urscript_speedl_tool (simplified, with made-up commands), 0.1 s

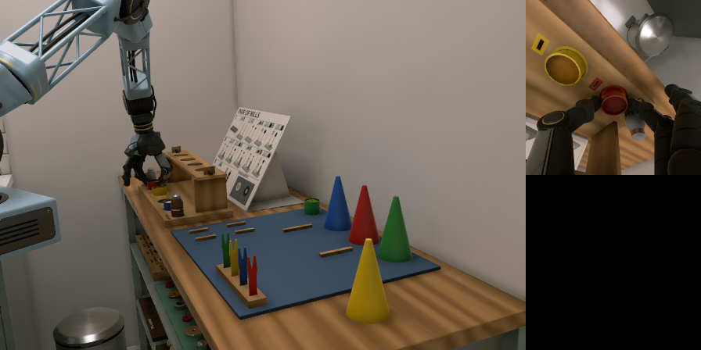R -376 364 1585, 5 98 20, -89 -5 46, 42, tips 0 -32 175, 30 94 176, 0 33 178, -30 99 175. Base. Camera 411, -1 22 98, 100 4 0

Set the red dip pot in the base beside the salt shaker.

speedl(in_tool([0.000, 0.000, 0.000, 0.00, 0.00, 0.00]), a=5)
rq_move(172)
set_thumb([0.000, -0.041, -0.002])
set_index([0.000, 0.020, -0.010])
set_middle([0.000, 0.041, 0.000])
set_ring([0.000, 0.010, -0.010])
set_base([0.000, 0.000, 0.00])
